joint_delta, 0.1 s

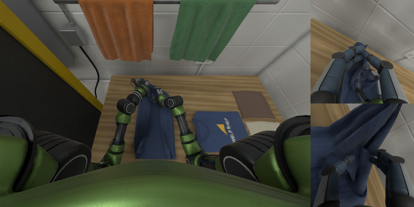R joints -18 -6 116 27 -77 7, 549 12 887, 83 48 -28, 46 -32 83, 32, tips 0 -25 146, 12 25 147, -12 24 147. L joints -16 -14 134 32 -40 97, 548 83 1009, 91 0 -41, 17 -91 38, 0, tips 0 5 145, 12 -4 146, -12 -6 145. Torso joints 563. Base. Head 0 62. Camera 96 0 1550, 47 0 -88, 0 -100 0

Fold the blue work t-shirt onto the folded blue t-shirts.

R496508486499507500492t500506500i500495500m500495500 L500500500500500500500t500468477i500526485m500522487 B500500500
